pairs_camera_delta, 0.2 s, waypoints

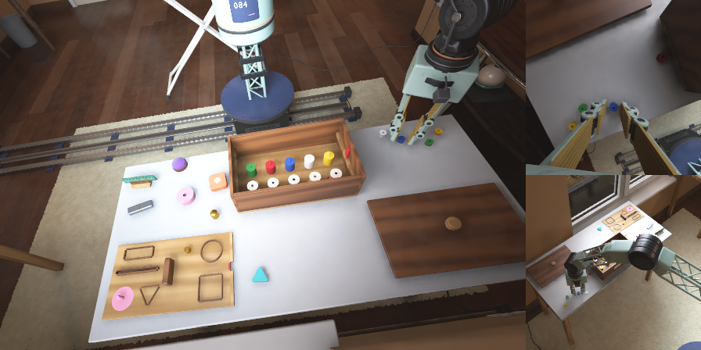R 413 -120 726, 10 53 84, -91 -29 29, 34. Camera 1363, -10 -53 -84

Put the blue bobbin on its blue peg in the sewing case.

position x=+0 y=+2 z=+4 rotation rx=-0.1 ry=+0.0 rz=+0.0 grip=-20
